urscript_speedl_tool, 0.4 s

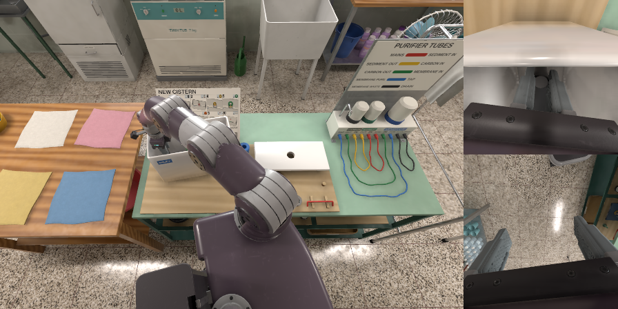R 418 545 -281, 0 100 0, -24 0 97, 94. L -298 836 516, 1 100 0, -1 0 100, 21. Base. Head 76 60. Camera 1031, 0 86 50, 100 0 0

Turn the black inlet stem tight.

speedl(in_tool([0.000, 0.000, 0.000, 0.00, 0.00, 0.00]), a=5) # right
rq_move(0) # right
speedl(in_tool([0.000, 0.001, 0.001, 0.01, 0.00, 1.04]), a=5) # left
rq_move(159) # left
set_base([0.000, 0.000, 0.000])
set_head([0.00, 0.00])
